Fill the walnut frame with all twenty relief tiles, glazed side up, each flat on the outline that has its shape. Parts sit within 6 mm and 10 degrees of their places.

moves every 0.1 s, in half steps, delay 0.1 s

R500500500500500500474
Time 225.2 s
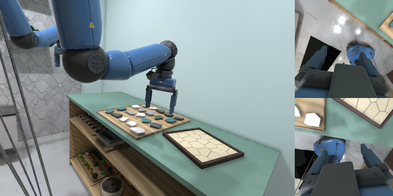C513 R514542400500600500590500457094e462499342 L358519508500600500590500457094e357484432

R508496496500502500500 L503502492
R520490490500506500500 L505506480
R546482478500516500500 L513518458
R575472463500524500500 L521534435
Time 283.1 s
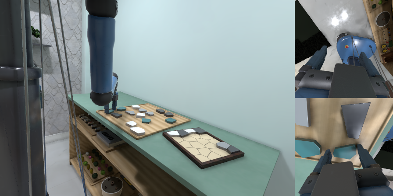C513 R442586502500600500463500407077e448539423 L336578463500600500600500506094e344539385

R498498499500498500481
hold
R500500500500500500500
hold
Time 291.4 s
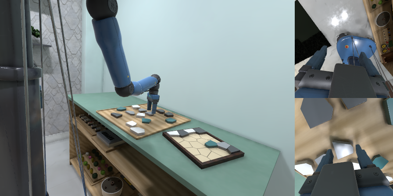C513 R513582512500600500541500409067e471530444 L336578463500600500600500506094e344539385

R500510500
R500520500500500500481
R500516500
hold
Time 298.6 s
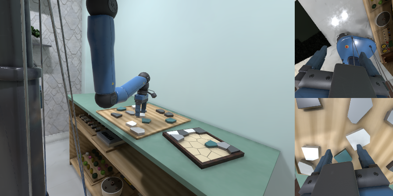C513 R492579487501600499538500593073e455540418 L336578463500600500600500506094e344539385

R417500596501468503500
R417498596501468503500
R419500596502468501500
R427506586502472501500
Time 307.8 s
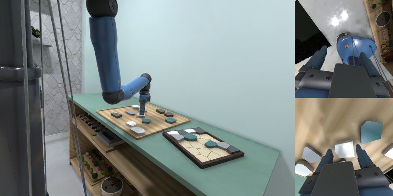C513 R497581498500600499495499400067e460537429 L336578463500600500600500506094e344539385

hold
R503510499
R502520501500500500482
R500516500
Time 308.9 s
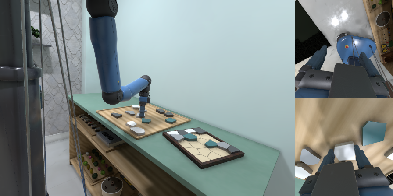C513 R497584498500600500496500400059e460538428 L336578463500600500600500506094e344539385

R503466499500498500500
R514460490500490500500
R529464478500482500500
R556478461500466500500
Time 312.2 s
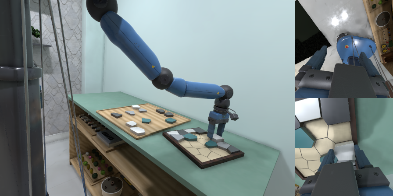C513 R594580432500600500590500545059e515511419 L336578463500600500600500506094e344539385

R498510499
hold
hold
hold
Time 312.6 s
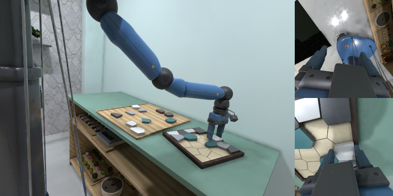C513 R593582432500600500590500545059e515511419 L336578463500600500600500506094e344539385

R503502497
R503506497500500500510
R501506496500500500504
R501502498
hold
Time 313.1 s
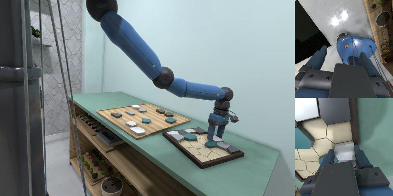C513 R594582431500600500590500545059e516511419 L336578463500600500600500506094e344538385

hold
hold
hold
hold
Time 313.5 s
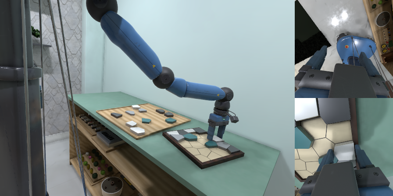C513 R594583431500600500590500545063e516510419 L336578463500600500600500506094e344539385

R499490502
R497482503
R489482513500498500500
R475486527500494500517
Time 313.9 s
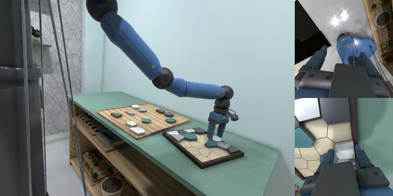C513 R593580432500600500589500545063e515511419 L336578463500600500600500506094e344539385

R454492552500490500500
R433498576500486500500
R421500591500482500500
R417500596500482500500
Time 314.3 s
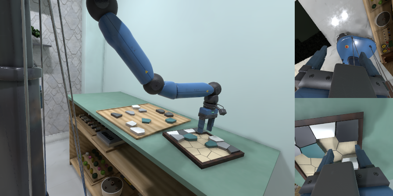C513 R582579445500600500585500553068e506519423 L336578462500600500600500506094e344539385

R416500598500482500500
R414500597500482500500
R415500595500482500500
R417502596499480502500
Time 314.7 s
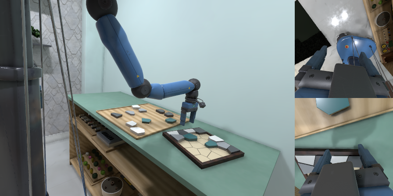C513 R563579466501600500577499564080e493527430 L336578463500600500600500506094e344539385

R427508586499482502500
R438512571502486501500
R457514548502492501500
R475510527502496501500
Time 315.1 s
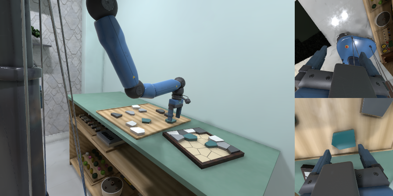C513 R548581484501600500568500573080e485529435 L336578463500600500600500506094e344539385

R489504513
R497502503500498500500
hold
hold
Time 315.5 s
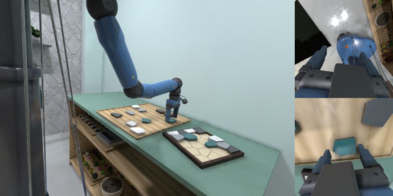C513 R545582486501600500567500574080e483529436 L336578463500600500600500506094e344539385

R500512500
R501524498500502500481
R501518498
hold
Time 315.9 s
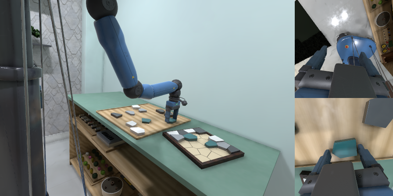C513 R545585486501600500568500574080e483529436 L336578463500600500600500506094e344539385

R500500500
hold
hold
hold
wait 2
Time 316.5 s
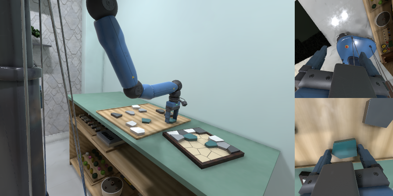C513 R545585486501600500568500573072e483529436 L336578463500600500600500506094e344539385

hold
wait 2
R500482500
R501466498
R510460491500502500500
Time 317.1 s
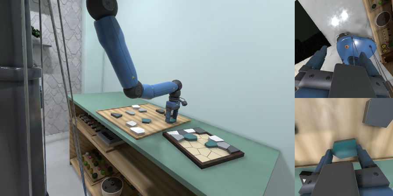C513 R545584486501600500568500573071e483529436 L336578463500600500600500506094e344539385

R521464478500504500500
R540478455500510500500
R557492435500514500500
R567498424499518502500
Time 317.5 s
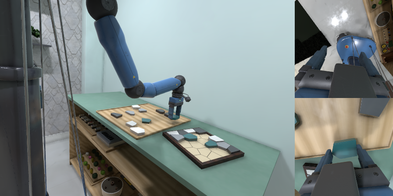C513 R550577481501600500571500571071e485529435 L336578463500600500600500506094e344539385

R571500419500518500500
R574498418500518500500
R574498418500518500500
R573498420501518498500
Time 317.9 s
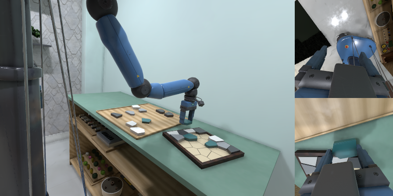C513 R566577463500600500580500560071e494526430 L336578463500600500600500506094e344539385

R571498421501518498500
R564498427498518499500
R553498440498514499500
R536500460500508500500
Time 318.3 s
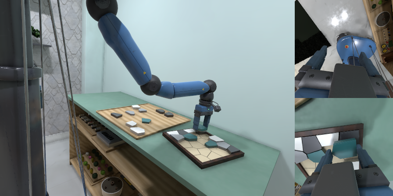C513 R582577446500600500587500549071e505520425 L336578463500600500600500506094e344539385

R521502476500506500500
R508502488
hold
hold
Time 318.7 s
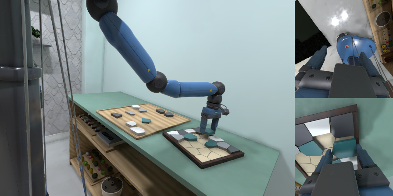C513 R587578440500600500590500544071e509516422 L336578463500600500600500506094e344539385

hold
R499502502
R499504502
R499508502
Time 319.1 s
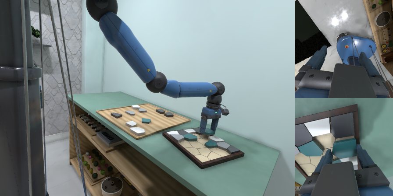C513 R587578440500600500590500545071e509516423 L336578463500600500600500506094e344539385

R500508500
R500504500
hold
hold
R500506500
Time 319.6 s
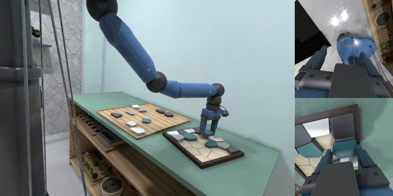C513 R587580440500600500590500545071e509516423 L336578463500600500600500506094e344539385

R500510500
R500506500
hold
hold
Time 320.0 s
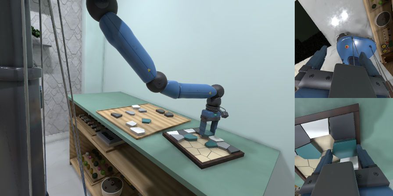C513 R587581440500600500590500545071e510516423 L336578463500600500600500506094e344539385

R498506499
R499514497
R503512499
R504504501500500500510
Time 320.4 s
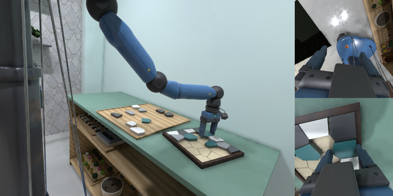C513 R587583440500600500590500544071e510516423 L336578463500600500600500506094e344539385

R502500501501500498504
R500500500
R500500500500500500500
hold
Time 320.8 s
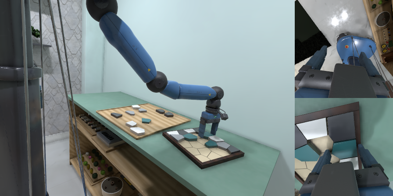C513 R588584440500600500590500544081e510516423 L336578463500600500600500506094e344539385

hold
hold
hold
hold
R498486499
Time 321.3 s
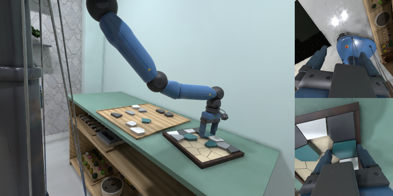C513 R588584440500600500590500545075e510516423 L336578463500600500600500506094e344539385

R497476501
R488476511500494500500
R474480525500488500484
R450490546500476500500
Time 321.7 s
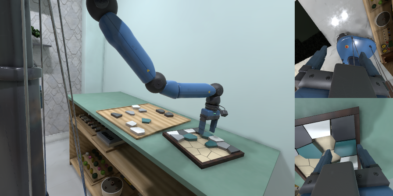C513 R586579442500600500588500547075e509517423 L336578462500600500600500506094e344539385

R430496566500464500500
R417500579499458502500
R411500583499456502500
R410502585500454500500
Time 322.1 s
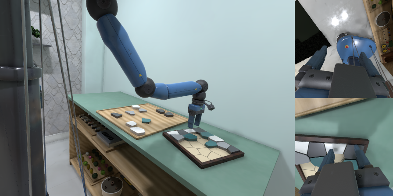C513 R570578457500600500572500569059e497525427 L336578463500600500600500506094e344539385

R410502585502454501500
R410500585501456503500
R410500587499456502500
R408500586500454500500
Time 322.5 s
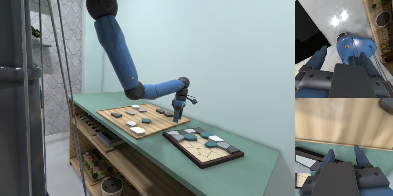C513 R550579476500600500544500590059e485530431 L336578463500600500600500506094e344539385

R410500585502456501500
R411500583501456503500
R410500585499454502500
R410498585500454500500
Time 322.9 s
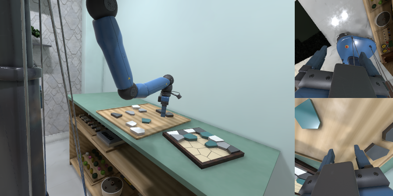C513 R530579494500600500510500599059e476532436 L336578463500600500600500506094e344539385

R412498585502456501500
R412500585502456501500
R413502584502456501500
R421506574500460500500
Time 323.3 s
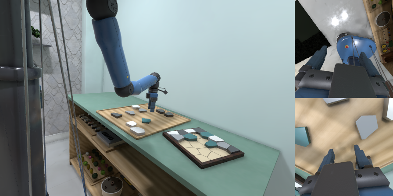C513 R510579513501600500476500597059e471531443 L336578463500600500600500506094e344539385

R434510561499468502500
R455512543501478503500
R474510527502486501500
R488506511
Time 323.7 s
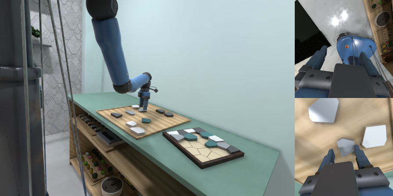C513 R497581525500600500455500589059e467528451 L336578463500600500600500506094e344539385

hold
R500500500
hold
hold
R502510501500498500500
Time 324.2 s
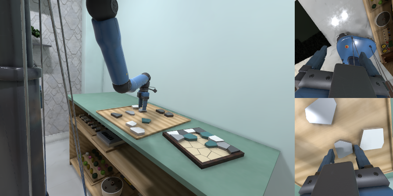C513 R496582526500600500454500589059e466528452 L336578463500600500600500506094e344539385

R502518501500498500481
R500514500
hold
hold
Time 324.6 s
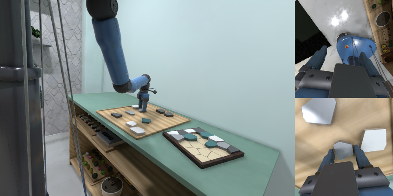C513 R496584526500600500453500588059e467528452 L336578463500600500600500506094e344539385

hold
hold
hold
hold
R500482500
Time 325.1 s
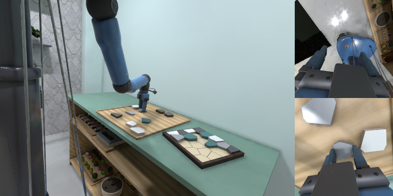C513 R496584526500600500453500588049e466528452 L336578463500600500600500506094e344539385

R503466497500502500500
R510460489500512500500
R521464476500526500500
R540478453500548500500
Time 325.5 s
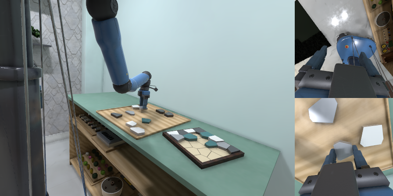C513 R498578525500600500459500591049e467528451 L336578463500600500600500506094e344539385

R560492432500568500500
R571500421500582500500
R574500416500588500500
R575500414498588499500
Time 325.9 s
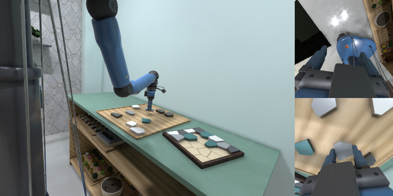C513 R511576510500600501512499599049e469531443 L336578463500600500600500506094e344539385

R575500414498588499500
R573500414500590500500
R575498414500590500500
R575498414498590499500
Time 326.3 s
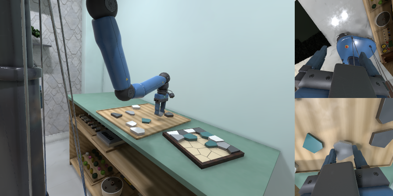C513 R528576491500600501572500569049e473533435 L336578463500600500600500506094e344539385

R575500414498590499500
R575500414500588500500
R574498416500588500500
R574498416498588499500
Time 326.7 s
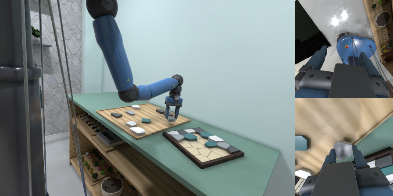C513 R545576472500600501600500508049e478533429 L336578463500600500600500506094e344539385

R577498415498590499500
R575500414500590500500
R574498418500586500500
R565498425498578499500
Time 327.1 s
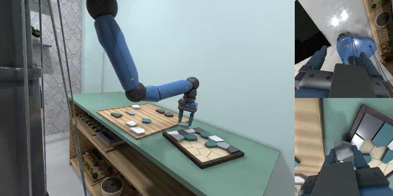C513 R561576453499600500582501442049e487531425 L336578463500600500600500506094e344539385

R554498437498566499500
R539502457499546497500
R524502475501528498500
R508502488500512500500
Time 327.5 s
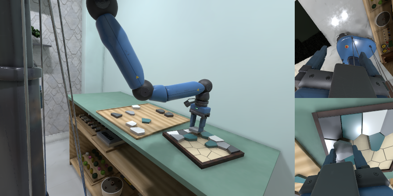C513 R572577441500600500550500413049e495527421 L336578462500600500600500506094e344539385

hold
hold
hold
R499500502500500500500
R499502502
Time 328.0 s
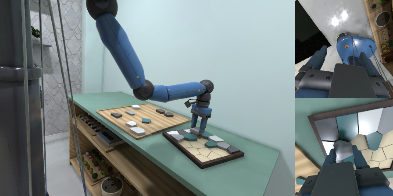C513 R573577440500600500547500412049e496527421 L336578463500600500600500506094e344539385

R497508501
R498514499
R498516499
R500512500
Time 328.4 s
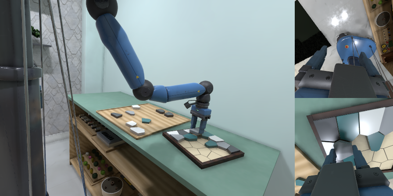C513 R573579440500600500547500412049e496527421 L336578463500600500600500506094e344539385

hold
R500500500
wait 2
R498506499
R498512499
